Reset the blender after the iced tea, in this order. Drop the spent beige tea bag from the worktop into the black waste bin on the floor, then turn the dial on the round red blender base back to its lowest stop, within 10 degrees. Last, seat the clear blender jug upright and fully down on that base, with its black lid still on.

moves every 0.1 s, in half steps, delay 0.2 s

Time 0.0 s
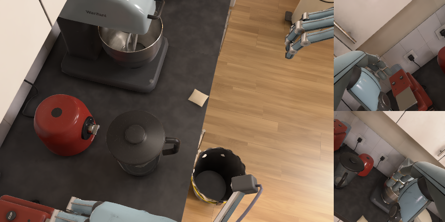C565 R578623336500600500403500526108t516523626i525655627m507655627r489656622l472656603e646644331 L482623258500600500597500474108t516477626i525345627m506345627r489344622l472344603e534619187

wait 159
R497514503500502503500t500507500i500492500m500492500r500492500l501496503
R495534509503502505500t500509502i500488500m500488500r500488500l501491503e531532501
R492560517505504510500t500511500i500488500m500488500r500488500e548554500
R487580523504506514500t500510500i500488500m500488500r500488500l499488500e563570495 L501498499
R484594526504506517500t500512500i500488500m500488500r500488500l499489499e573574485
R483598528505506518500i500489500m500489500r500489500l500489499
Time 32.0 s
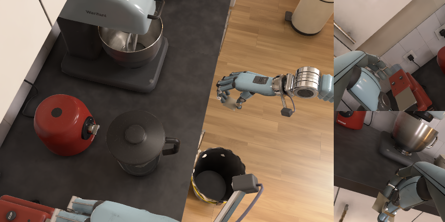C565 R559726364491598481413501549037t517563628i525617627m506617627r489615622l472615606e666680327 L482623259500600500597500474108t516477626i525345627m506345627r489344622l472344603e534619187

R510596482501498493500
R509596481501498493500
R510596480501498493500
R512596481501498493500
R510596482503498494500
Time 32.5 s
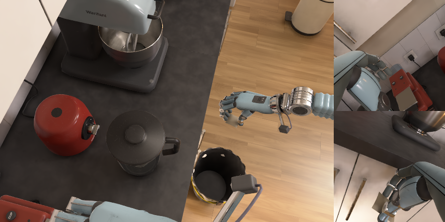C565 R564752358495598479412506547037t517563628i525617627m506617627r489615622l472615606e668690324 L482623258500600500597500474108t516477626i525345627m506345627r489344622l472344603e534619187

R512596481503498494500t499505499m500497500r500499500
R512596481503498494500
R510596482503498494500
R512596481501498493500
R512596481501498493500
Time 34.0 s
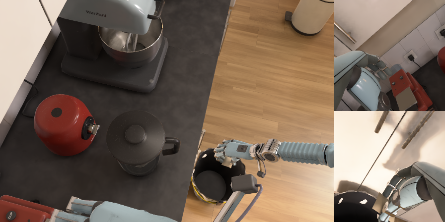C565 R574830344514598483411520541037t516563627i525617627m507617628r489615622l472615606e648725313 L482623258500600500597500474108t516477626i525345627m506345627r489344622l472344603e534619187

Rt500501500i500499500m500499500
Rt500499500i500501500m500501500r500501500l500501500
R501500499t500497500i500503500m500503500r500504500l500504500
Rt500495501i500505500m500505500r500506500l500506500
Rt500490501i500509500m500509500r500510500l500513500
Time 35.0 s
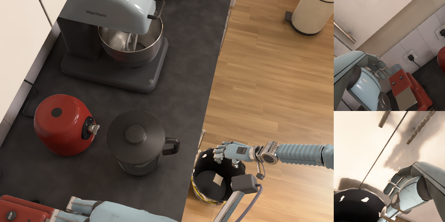C565 R574833343514598484411520542057t516552628i525626628m507626628r489625622l472628606e646726313 L482623258500600500597500474108t516477626i525345627m506345627r489344622l472344603e534619187

hold
hold
hold
hold
hold
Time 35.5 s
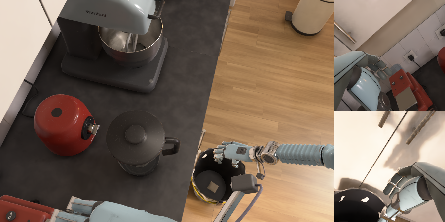C565 R574833343514598484411520542057t516552628i525626628m507626628r489626622l472629606e646726313 L482623258500600500597500474108t516477626i525345627m506345627r489344622l472344603e534619187

hold
hold
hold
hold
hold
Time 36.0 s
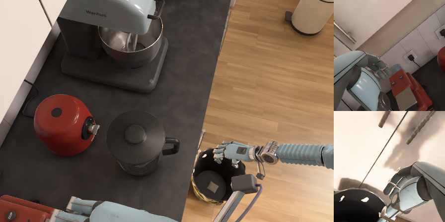C565 R574833343514598484411520542057t516552628i525626628m507626628r489626622l472629606e646726313 L482623258500600500597500474108t516477626i525345627m506345627r489344622l472344603e534619187

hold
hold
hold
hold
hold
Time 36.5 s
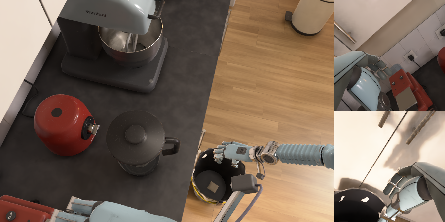C565 R574833343514598484411520542057t516552628i525626628m507626628r489626622l472629606e646726313 L482623258500600500597500474108t516477626i525345627m506345627r489344622l472344603e534619187

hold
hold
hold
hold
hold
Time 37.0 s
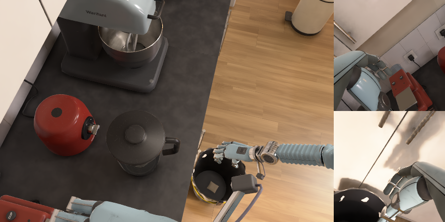C565 R574833343514598484411520542057t516552628i525626628m507626628r489626622l472629606e646726313 L482623258500600500597500474108t516477626i525345627m506345627r489344622l472344603e534619187

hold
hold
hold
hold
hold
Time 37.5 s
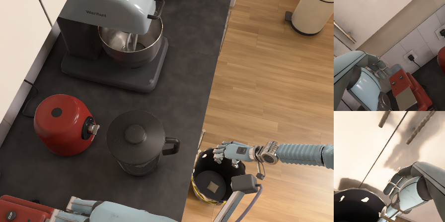C565 R574833343514598484411520542057t516552628i525626628m507626628r489626622l472629606e646726313 L482623258500600500597500474108t516477626i525345627m506345627r489344622l472344603e534619187

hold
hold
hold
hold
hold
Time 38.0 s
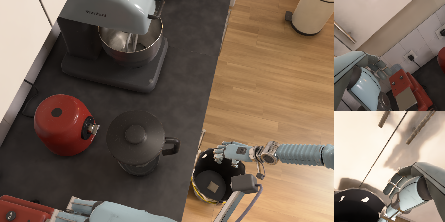C565 R574833343514598484411520542057t516552628i525626628m507626628r489626622l472629606e646726313 L482623258500600500597500474108t516477626i525345627m506345627r489344622l472344603e534619187

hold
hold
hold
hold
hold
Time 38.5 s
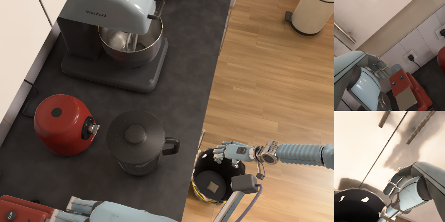C565 R574833343514598484411520542057t516552628i525626628m507626628r489626622l472629606e646726313 L482623258500600500597500474108t516477626i525345627m506345627r489344622l472344603e534619187

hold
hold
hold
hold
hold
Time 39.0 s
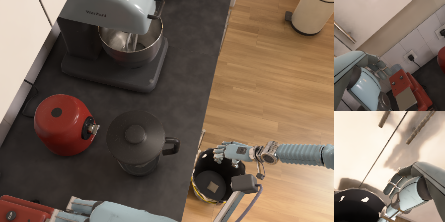C565 R574833343514598484411520542057t516552628i525626628m507626628r489626622l472629606e646726313 L482623258500600500597500474108t516477626i525345627m506345627r489344622l472344603e534619187

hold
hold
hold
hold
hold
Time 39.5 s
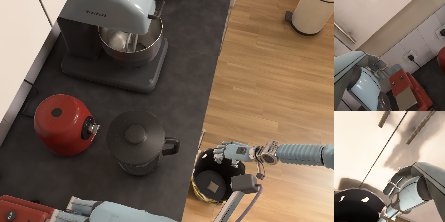C565 R574833343514598484411520542057t516552628i525626628m507626628r489626622l472629606e646726313 L482623258500600500597500474108t516477626i525345627m506345627r489344622l472344603e534619187

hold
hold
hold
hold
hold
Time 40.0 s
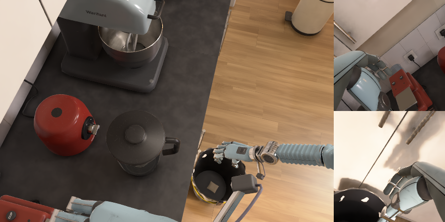C565 R574833343514598484411520542057t516552628i525626628m507626628r489626622l472629606e646726313 L482623258500600500597500474108t516477626i525345627m506345627r489344622l472344603e534619187

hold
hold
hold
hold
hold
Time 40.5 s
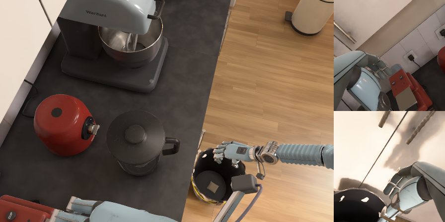C565 R574833343514598484411520542057t516552628i525626628m507626628r489626622l472629606e646726313 L482623258500600500597500474108t516477626i525345627m506345627r489344622l472344603e534619187

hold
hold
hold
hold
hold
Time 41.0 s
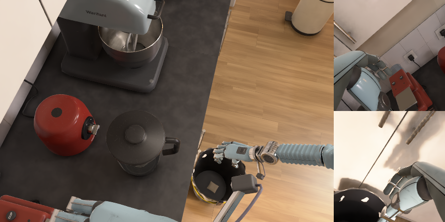C565 R574833343514598484411520542057t516552628i525626628m507626628r489626622l472629606e646726313 L482623258500600500597500474108t516477626i525345627m506345627r489344622l472344603e534619187

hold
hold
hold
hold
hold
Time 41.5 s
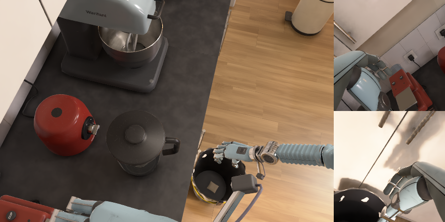C565 R574833343514598484411520542057t516552628i525626628m507626628r489626622l472629606e646726313 L482623258500600500597500474108t516477626i525345627m506345627r489344622l472344603e534619187

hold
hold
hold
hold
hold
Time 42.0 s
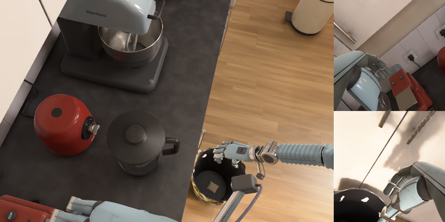C565 R574833343514598484411520542057t516552628i525626628m507626628r489626622l472629606e646726313 L482623258500600500597500474108t516477626i525345627m506345627r489344622l472344603e534619187

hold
R497488497499502504500t500498500i500502500m500502500r500502500l501502500
R494472495496506510500
R492454490492510517500r500502500
R491440486491514525500
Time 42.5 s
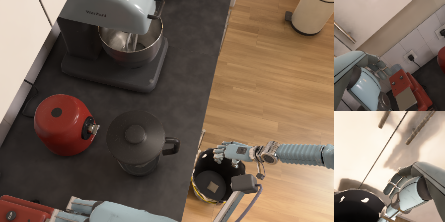C565 R574832343513598483411519542057t516552628i525626628m507626628r489626622l472629606e647726313 L482623258500600500597500474108t516477626i525345627m506345627r489344622l472344603e534619187

R486430485490516529500
R485426484489516530500
R483426482489516530500
R483426480489516530500
R483426480489516530500
